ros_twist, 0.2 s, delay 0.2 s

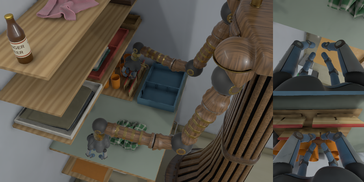R 698 -399 103, 28 -2 -96, 73 66 20, 33, tips 0 -27 179, 26 0 178, 0 26 178, -26 0 178. L 674 317 152, 18 -1 -98, -54 -84 -9, 37, tips 0 28 179, 28 0 179, 0 -28 179, -29 0 179. Base. Camera 206 1070 1594, 19 -65 -74, -96 -27 -2

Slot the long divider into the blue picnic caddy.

right_twist: {linear: {x: 0.006, y: -0.001, z: -0.052}, angular: {x: 0.00, y: 0.00, z: 0.00}}
right_gripper: {position: 0.019}
right_thumb: {thumb_x: 0.000, thumb_y: 0.018, thumb_z: 0.001}
right_index: {index_x: -0.017, index_y: 0.000, index_z: 0.001}
right_middle: {middle_x: 0.000, middle_y: -0.017, middle_z: 0.001}
right_ring: {ring_x: 0.017, ring_y: 0.000, ring_z: 0.001}
left_twist: {linear: {x: 0.000, y: 0.000, z: 0.000}, angular: {x: 0.00, y: 0.00, z: 0.00}}
left_gripper: {position: 0.038}
left_thumb: {thumb_x: 0.000, thumb_y: 0.000, thumb_z: 0.000}
left_index: {index_x: 0.000, index_y: 0.000, index_z: 0.000}
left_middle: {middle_x: 0.000, middle_y: 0.000, middle_z: 0.000}
left_ring: {ring_x: 0.000, ring_y: 0.000, ring_z: 0.000}
cmd_vel: {linear: {x: 0.000, y: 0.000}, angular: {z: 0.00}}
